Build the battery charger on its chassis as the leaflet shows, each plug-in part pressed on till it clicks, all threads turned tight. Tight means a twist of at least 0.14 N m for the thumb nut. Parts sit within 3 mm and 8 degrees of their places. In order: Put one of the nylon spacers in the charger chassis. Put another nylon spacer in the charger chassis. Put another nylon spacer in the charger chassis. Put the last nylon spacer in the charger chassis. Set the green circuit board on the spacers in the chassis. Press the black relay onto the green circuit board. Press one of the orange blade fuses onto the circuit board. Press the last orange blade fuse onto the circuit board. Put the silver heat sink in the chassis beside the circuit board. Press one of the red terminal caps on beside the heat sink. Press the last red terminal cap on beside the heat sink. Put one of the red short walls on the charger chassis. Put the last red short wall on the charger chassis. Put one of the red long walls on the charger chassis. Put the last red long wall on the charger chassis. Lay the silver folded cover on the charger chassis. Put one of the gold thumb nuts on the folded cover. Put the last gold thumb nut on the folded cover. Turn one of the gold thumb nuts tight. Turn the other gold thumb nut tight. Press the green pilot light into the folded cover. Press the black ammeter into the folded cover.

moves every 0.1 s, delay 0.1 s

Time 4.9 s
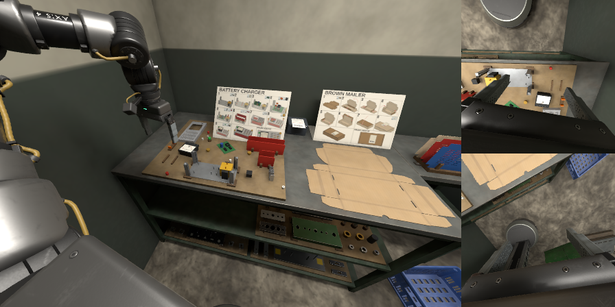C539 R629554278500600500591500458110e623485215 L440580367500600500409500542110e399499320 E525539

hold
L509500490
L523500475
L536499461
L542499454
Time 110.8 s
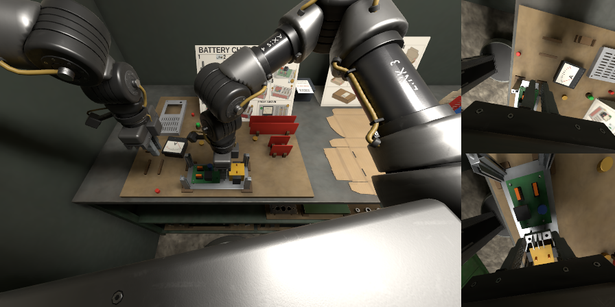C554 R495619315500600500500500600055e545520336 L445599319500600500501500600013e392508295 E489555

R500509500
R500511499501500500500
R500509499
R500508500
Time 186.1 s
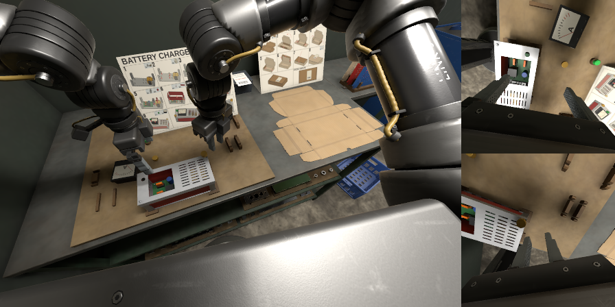C554 R495600328499600500554501584028e556510333 L443599317500600500473500596099e390510295 E489555

R554496512500481499500e553494497 L504500503501501500460
R546496510500484499500 L500499499501500500460
R533497507500488499500 L500499499500500500473
R520499504500493499500
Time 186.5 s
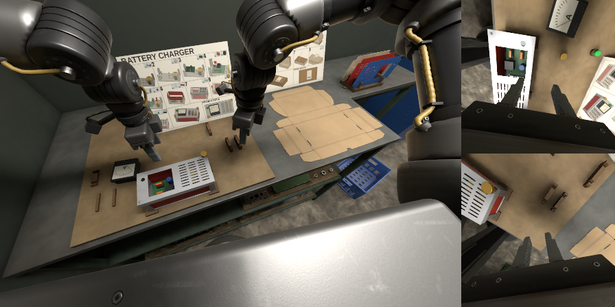C554 R515598333500600500532500595028e575508332 L445598319500600500474500597041e392509296 E489555

R508499502 L499501501
hold
R499499500500500500500
hold
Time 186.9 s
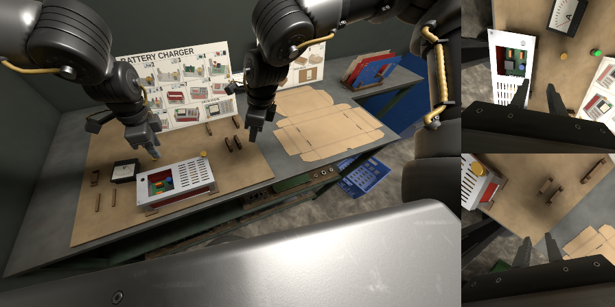C554 R519598333500600500528500596028e577508332 L445599319500600500474500597036e392510296 E489555

hold
hold
hold
B500500504
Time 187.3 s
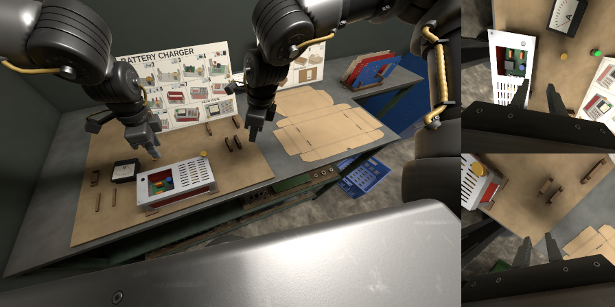C554 R519598333500600500527500596028e577508332 L445598319500600500474500597036e391510296 E489555

B500500516
B500500534
R498500500 L498500499 B500500550
R496500500 B500500560
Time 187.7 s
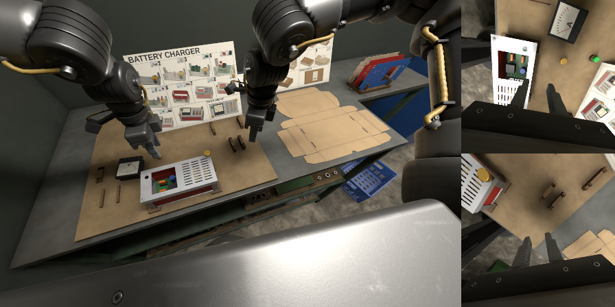C554 R518598333500600500528500596028e574508333 L445598319500600500474500597036e389510294 E489555

L497500499 B500500566
B500500566
B500500561
B500500549
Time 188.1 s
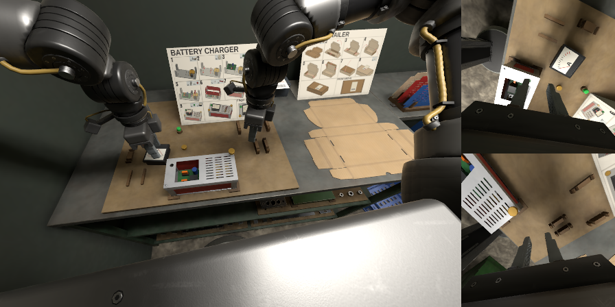C554 R518598334500600500528500596028e574508333 L445599319500600500474500597036e390510294 E489555

B500500535
R502500500 L502500500 B500500518
hold
R503500500 L503500501
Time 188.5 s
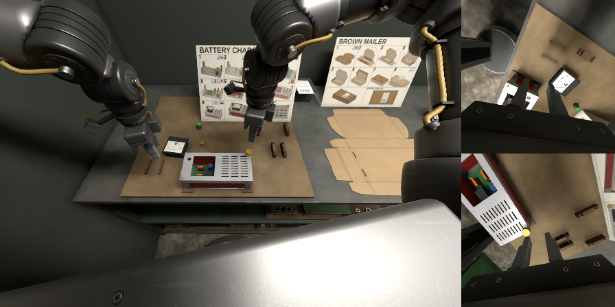C554 R519598334500600500528500596028e577508332 L445599319500600500474500597036e392510296 E489555

hold
L500500500
hold
hold
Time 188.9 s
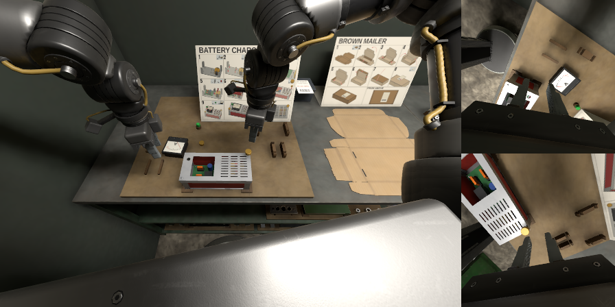C554 R519598334500600500528500596028e577509332 L445599319500600500474500597036e391510296 E489555

hold
hold
L511509514
L522519529
